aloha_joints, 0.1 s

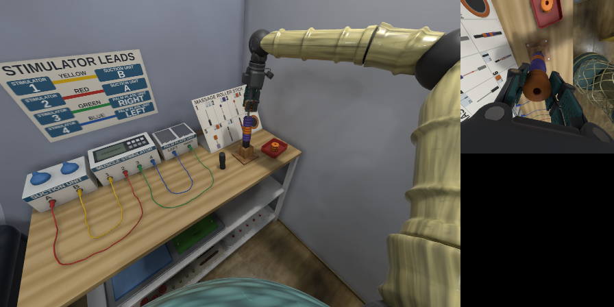R joints 126 37 60 86 -58 -83 -50, 822 -206 297, 0 10 -100, -100 1 0, 40. Torso joints 538. Head -9 40. Camera 134 -14 616, 76 -11 -65, -15 -99 0
[2.191, 0.651, 1.050, 1.497, -1.012, -1.442, -0.867, 0.36, 0.538, -0.149, 0.701]

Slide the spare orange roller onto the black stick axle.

[2.204, 0.615, 1.021, 1.497, -1.042, -1.465, -0.848, 0.29, 0.538, -0.150, 0.700]
